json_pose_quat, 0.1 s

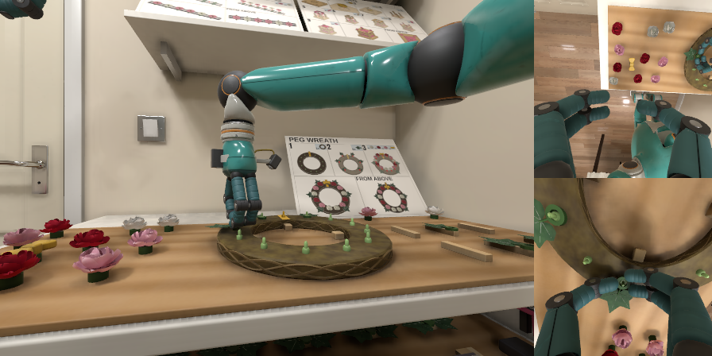R 543 -21 895, 0 1 -100, -96 -29 0, 9, tips 0 -14 130, 12 10 130, -12 14 131. L 480 284 1179, 0 0 -100, 0 -100 0, 32, tips 0 25 130, 12 -24 131, -12 -24 131. Base. Head -9 0. Camera 184 -15 979, 99 -16 0, -16 -99 0
{"right": {"position": [0.543, -0.021, 0.895], "rotation": [0.002, -0.803, 0.596, 0.004], "gripper": 0.009, "thumb": [0.000, -0.014, 0.130], "index": [0.012, 0.010, 0.130], "middle": [-0.012, 0.014, 0.131]}, "left": {"position": [0.480, 0.284, 1.179], "rotation": [0.000, 1.000, 0.001, 0.000], "gripper": 0.032, "thumb": [0.000, 0.025, 0.130], "index": [0.012, -0.024, 0.131], "middle": [-0.012, -0.024, 0.131]}, "base": [0.000, 0.000, 0.000], "head": [-0.164, -0.001]}

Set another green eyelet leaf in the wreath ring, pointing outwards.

{"right": {"position": [0.543, -0.021, 0.892], "gripper": 0.000, "thumb": [0.000, -0.010, 0.128], "index": [0.012, 0.009, 0.130], "middle": [-0.012, 0.009, 0.129]}, "left": {"index": [0.012, -0.024, 0.130], "middle": [-0.012, -0.024, 0.130]}}
